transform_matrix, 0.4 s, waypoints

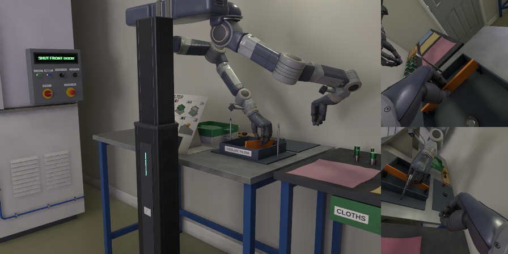R 422 -434 1022, 5 17 -98, 34 93 18, 0, tips 14 43 123, 22 52 126, 4 50 125, -12 51 122, -28 53 110. L 311 -224 921, 1 -9 -100, 14 99 -8, 0, tips 15 -39 125, 21 -54 125, 6 -53 125, -12 -51 121, -27 -52 108. Base. Camera -994 -1153 1270, 67 72 -17, 73 -68 -1
right matrix: -0.940 0.336 0.054 0.422 0.340 0.925 0.169 -0.434 0.007 0.177 -0.984 1.022; gripper: 0.000; thumb: 0.014 0.043 0.123; index: 0.022 0.052 0.126; middle: 0.004 0.050 0.125; ring: -0.012 0.051 0.122; little: -0.028 0.053 0.110
left matrix: -0.990 0.137 0.015 0.311 0.135 0.987 -0.086 -0.224 -0.026 -0.083 -0.996 0.921; gripper: 0.000; thumb: 0.015 -0.039 0.125; index: 0.021 -0.054 0.125; middle: 0.006 -0.053 0.125; ring: -0.012 -0.051 0.121; little: -0.027 -0.052 0.108
base: 0.000 0.000 0.000

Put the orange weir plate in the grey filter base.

right thumb: 0.015 0.045 0.122; index: 0.022 0.051 0.126; ring: -0.013 0.051 0.122; little: -0.027 0.053 0.110
left matrix: -0.990 0.138 0.039 0.311 0.134 0.986 -0.095 -0.224 -0.051 -0.088 -0.995 0.923; thumb: 0.015 -0.080 0.101; index: 0.019 -0.027 0.110; middle: 0.005 -0.043 0.120; ring: -0.011 -0.045 0.118; little: -0.027 -0.052 0.109
